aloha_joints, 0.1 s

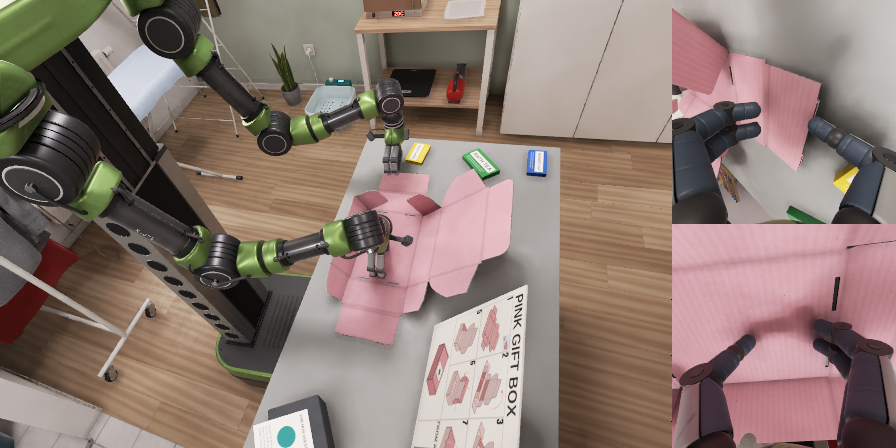R joints -14 15 88 37 -89 113, 548 -39 899, 0 -1 -100, -9 -100 1, 64, tips 0 -41 145, 12 40 147, -12 40 147. L joints 14 15 90 -3 -101 -108, 544 265 909, 1 -59 -81, 7 81 -59, 46, tips 0 33 129, 12 -31 131, -12 -31 131. Torso joints 692. Base. Camera 709 -564 1769, -28 57 -78, 96 21 -19
[0.253, 0.258, 1.568, -0.051, -1.759, -1.886, 0.37, 0.000, 0.033, 0.129, 0.012, -0.031, 0.131, -0.012, -0.031, 0.131, -0.238, 0.265, 1.534, 0.650, -1.546, 1.968, 0.51, 0.000, -0.041, 0.145, 0.012, 0.040, 0.147, -0.012, 0.040, 0.147, 0.692, 0.000, 0.000, 0.000]

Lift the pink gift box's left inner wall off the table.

[0.242, 0.264, 1.557, -0.069, -1.760, -1.884, 0.34, 0.000, 0.029, 0.129, 0.012, -0.031, 0.131, -0.012, -0.031, 0.131, -0.235, 0.261, 1.500, 0.660, -1.520, 1.946, 0.55, 0.000, -0.046, 0.146, 0.012, 0.044, 0.147, -0.012, 0.035, 0.147, 0.691, 0.000, 0.000, 0.000]
